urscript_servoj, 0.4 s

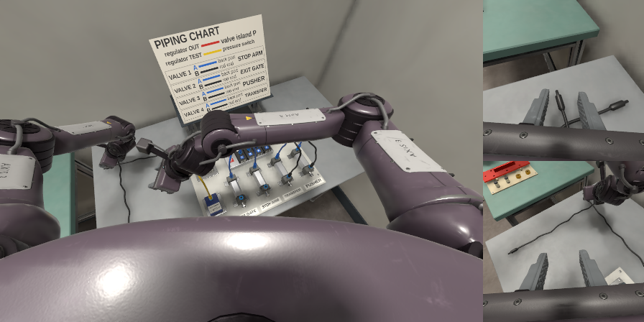R joints 73 7 -91 108 -43 -24 -91, 313 248 1101, 7 72 -69, 100 -9 0, 44. L joints 72 43 -125 53 -61 -33 24, 479 606 889, 0 77 -64, 100 0 0, 40. Torso joints 874. Base. Head 0 62. Camera 120 3 1566, 47 0 -88, 0 -100 0
servoj([1.2823, 0.1151, -1.5933, 1.8900, -0.7529, -0.4212, -1.5846]) # right
rq_move(152) # right
servoj([1.2550, 0.7558, -2.1859, 0.9277, -1.0638, -0.5685, 0.4200]) # left
rq_move(161) # left
set_torso([0.874])
set_base([0.000, 0.000, 0.0000])
set_head([0.0013, 1.0813])

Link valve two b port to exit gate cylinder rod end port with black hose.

servoj([1.2852, 0.1163, -1.5894, 1.8935, -0.7573, -0.4201, -1.5799]) # right
servoj([1.1306, 0.7113, -2.1688, 0.7832, -0.9064, -0.5331, 0.3078]) # left
rq_move(180) # left
set_torso([0.872])
set_head([-0.0005, 1.0816])
